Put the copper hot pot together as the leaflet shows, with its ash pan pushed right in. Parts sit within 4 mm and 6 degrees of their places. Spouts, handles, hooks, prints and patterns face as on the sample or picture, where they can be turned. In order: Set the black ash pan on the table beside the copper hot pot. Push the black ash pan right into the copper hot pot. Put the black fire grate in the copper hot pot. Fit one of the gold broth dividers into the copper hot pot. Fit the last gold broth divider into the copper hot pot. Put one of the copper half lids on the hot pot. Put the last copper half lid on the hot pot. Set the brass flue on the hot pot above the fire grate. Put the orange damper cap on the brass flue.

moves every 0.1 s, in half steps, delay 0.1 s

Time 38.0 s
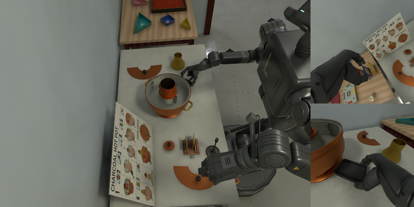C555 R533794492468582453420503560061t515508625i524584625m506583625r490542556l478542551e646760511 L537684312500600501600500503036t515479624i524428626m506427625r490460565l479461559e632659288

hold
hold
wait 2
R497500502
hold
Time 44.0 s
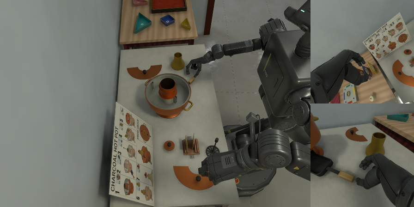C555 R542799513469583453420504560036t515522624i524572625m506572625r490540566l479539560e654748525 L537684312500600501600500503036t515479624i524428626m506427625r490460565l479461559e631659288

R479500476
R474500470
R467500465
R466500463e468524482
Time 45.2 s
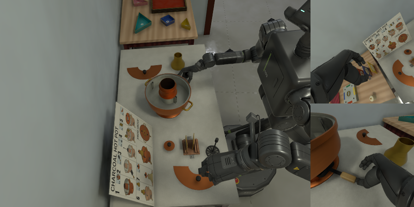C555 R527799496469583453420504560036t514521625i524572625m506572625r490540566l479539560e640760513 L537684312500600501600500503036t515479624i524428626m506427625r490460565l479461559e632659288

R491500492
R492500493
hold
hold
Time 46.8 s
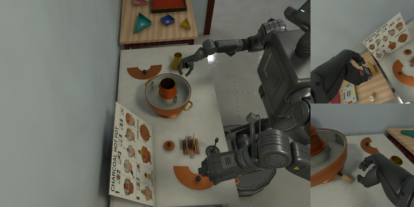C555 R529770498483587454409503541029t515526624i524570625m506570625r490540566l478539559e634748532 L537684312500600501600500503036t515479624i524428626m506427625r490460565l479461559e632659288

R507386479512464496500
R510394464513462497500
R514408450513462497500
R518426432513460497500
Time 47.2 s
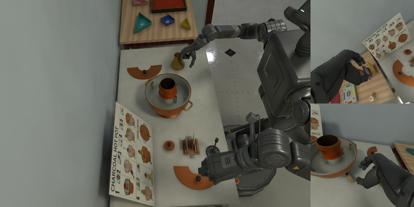C555 R532751491494591459402502519031t515524624i524570625m506570625r490540566l479539560e623736543 L537684312500600501600500503036t515479624i524428626m506427625r490460565l479461559e632659288

R521442417514462499500
R523460403513462500500
R525478393513464500500
R526494385511464501500
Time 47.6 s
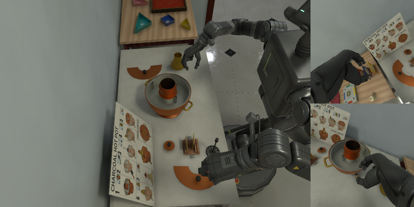C555 R537743472505595469400502492031t515524624i524570625m506570625r490540566l479539560e606733542 L537684312500600501600500503036t515479624i524428626m506427625r490460565l479461559e632659288

R525504383511468504500
R525512383510470503500
R525514383510470503500
R526516385508470504500
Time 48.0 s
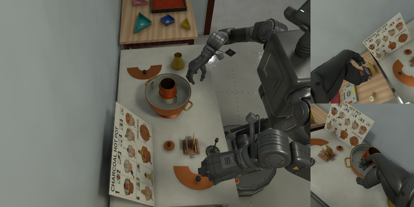C555 R543745448509597479404502471031t515524624i524570625m506570625r490540566l479539560e589740527 L537684312500600501600500503036t515479624i524428626m506427625r490460565l479461559e632659288

R526516385509472505500
R527516386509472505500
R529516385508472507500
R529516385508470507500
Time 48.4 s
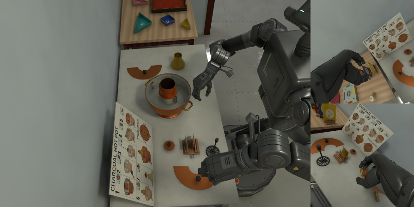C555 R548749425508599487412501452031t515524624i524570625m506570625r490540566l479539560e576745507 L537684312500600501600500503036t515479624i524428626m506427625r490460565l479461559e632659288

R527516386508470507500
R527516386508472507500
R527516386506472508500e456480412
R527516389506472508500e458472418
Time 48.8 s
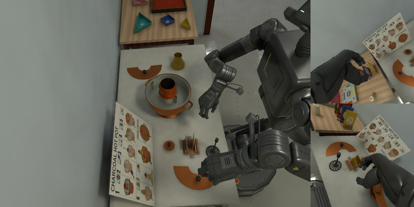C555 R554752401505600495424501435031t515524624i524570625m506570625r490540566l479539560e568745487 L537684312500600501600500503036t515479624i524428626m506427625r490460565l479461559e631659288

R526514398505474506500e473478417
R523512410502478506500
R520510428502482506500
R512506454501486504500
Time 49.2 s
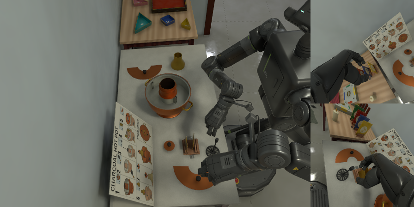C555 R558756382501600500436501423031t515524624i524570625m506570625r490540566l479539560e564741472 L537684312500600501600500503036t515479624i524428626m506427625r490460565l479461559e631659288

R507502474500492503500
R501500489
hold
hold
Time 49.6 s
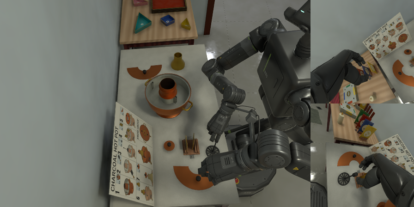C555 R559756378500600500439500421031t515524624i524570625m506570625r490540566l479539560e564741469 L537684312500600501600500503036t515479624i524428626m506427625r490460565l479461559e631659288

R501498502
hold
hold
hold
R501498504
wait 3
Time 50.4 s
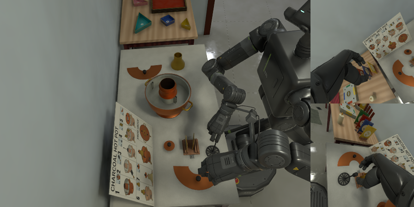C555 R559756378500600500439500421031t515524624i524570625m506570625r490540566l479539560e564741469 L537684312500600501600500503036t515479624i524428626m506427625r490460565l479461559e631659288

R500510500
R500522500
R501534502502498499500
R501536502t500502500i500497500m500497500
R500534503500500500500t500504500i500495500m500495500
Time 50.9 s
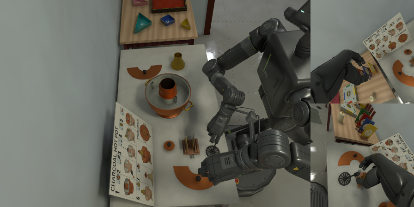C555 R559761378501600500439501421031t515524624i524570625m506570625r490540566l479539560e566743470 L537684312500600501600500503036t515479624i524428626m506427625r490460565l479461559e631659288

R500526503t500504500i500495500m500495500
R500512503t500504500i500495500m500495500
Rt500503500i500495500m500495500
Rt500503500i500495500m500495500
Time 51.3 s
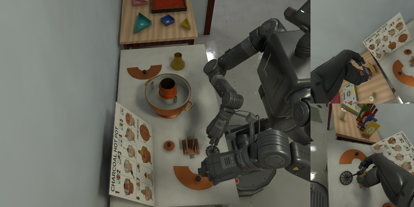C555 R559766378500600500439500421019t515529624i524563625m506563625r490540566l479539560e567745472 L537684312500600501600500503036t515479624i524428626m506427625r490460565l479461559e631659288

Rt500503500i500495500m500495500
Rt500504500i500495500m500495500
Ri500494500m500495500
Rt499504500i499494500m500495500
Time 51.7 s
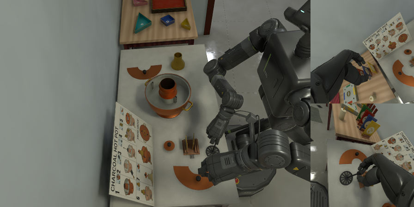C555 R559766378500600500439500421011t516532624i524558626m506558625r490540566l479539560e567745472 L537684312500600501600500503036t515479624i524428626m506427625r490460565l479461559e631659288

Rt499500500i499498500m500499500
Rt500505499i499498499m500499499r500500499l500500499
Rt501510497i499496498m500497498r500500497l500500498
Rt502513496i499495497m500495497l501500497
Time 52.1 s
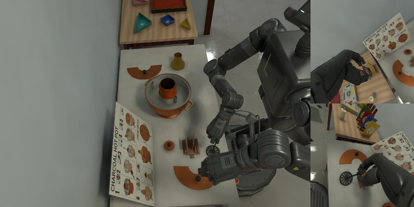C555 R559765378500600500439500421009t515532624i524556626m506556625r490540565l478539559e567745472 L537684312500600501600500503036t515479624i524428626m506427625r490460565l479461559e631659288

Rr500500497
R501488502i499493498m499494498r500500497l501501497
R500472503
R498444504t501511497r500500497l500500498
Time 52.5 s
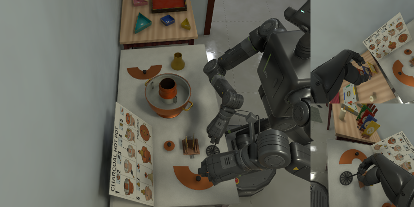C555 R560764378500600500439500421007t516534624i525556626m506555625r490540561l479540555e566744471 L537684312500600501600500503036t515479624i524428626m506427625r490460565l479461559e631659288

R493418508r500500497l500500498
R485400520e460450485
R475394533r500501497l500501498e441422509
R464400549e430398537
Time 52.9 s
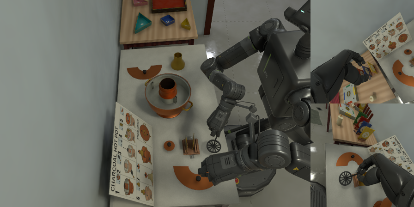C555 R556743382500600500439500421007t515533624i525556626m506555626r490541558l479540553e558734470 L537684312500600501600500503036t515479624i524428626m506427625r490460565l479461559e631659288

R456406560e436388561
R448418569r500501499l500501499e456408570
R443426576e474418580
R441434580e488436581
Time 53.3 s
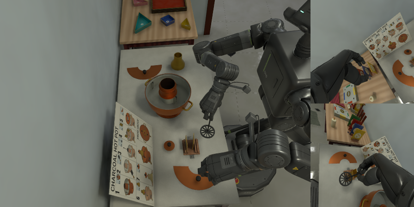C555 R547729395500600500439500421007t515533624i525556626m506555626r490542557l478541552e549715485 L536684312500600501600500503036t515479624i524428626m506427625r490460565l479461559e631659288

R439438584r499501499l500501499e499456580
R437448585e508472571
R434452588e512476570
R434454588
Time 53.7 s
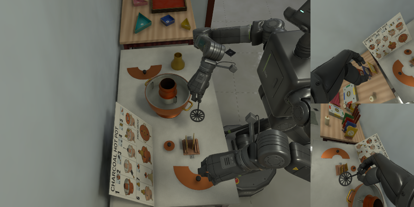C555 R532716414500600500439500421007t515533624i525556626m506555626r490542556l478542551e550707501 L536684312500600501600500503036t515479624i524428626m506427625r490460565l479461559e632659288

R434454588
R434454588
R434454591
R436456589
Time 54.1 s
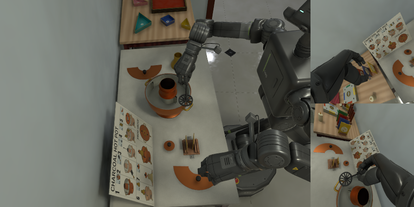C555 R520708430501600500439500421007t515533624i525556626m506555626r490542556l478542551e554703512 L536684312500600501600500503036t515479624i524428626m506427625r490460565l479461559e632659288

R434460591
R436468587
R441476580
R452488569
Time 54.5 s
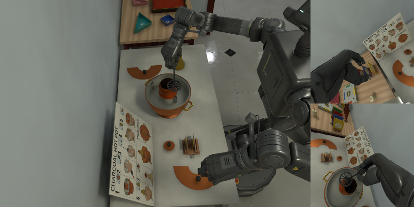C555 R507702447501600500439500421007t515533624i525556626m506555626r490542556l478542551e556699518 L536684312500600501600500503036t515479624i524428626m506427625r490460565l479461559e632659288

R464502554
R479512532
R491514515
R499508506
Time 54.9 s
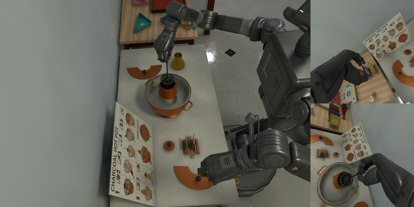C555 R501704455501600500439500421007t515533624i525556626m506555626r490542556l478542551e558700521 L536684312500600501600500503036t515479624i524428626m506427625r490460565l479461559e632659288

hold
R503498500
hold
hold
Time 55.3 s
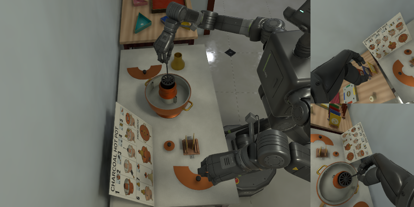C555 R501705455500600500439500421007t515533624i525556626m506555626r490542556l478542551e558700521 L536684312500600501600500503036t515479624i524428626m506427625r490460565l479461559e632659288

hold
R502496503498496501500
R504498502500492503500
R504498502498486504500
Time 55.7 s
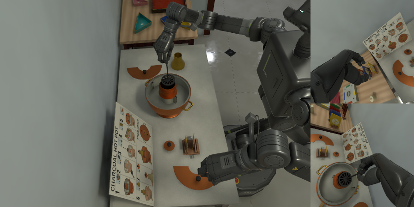C555 R501705455500600500441500419007t515533624i525556626m506555626r490542556l478542551e558701521 L536684312500600501600500503036t515479624i524428626m506427625r490460565l479461559e632659288

R504500502497484505500
R505508503495486504500
R507516502498492501500
R504520502498496501500t500512496i498493497r500501500
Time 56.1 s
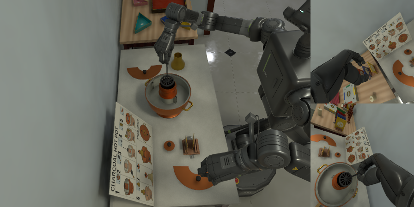C555 R502707455497600498449497414007t515533624i525556626m506555626r490542556l478542551e559703522 L536684312500600501600500503036t515479624i524428626m506427625r490460565l479461559e632659288

R501524502
R501528502
R501530502
R502546503
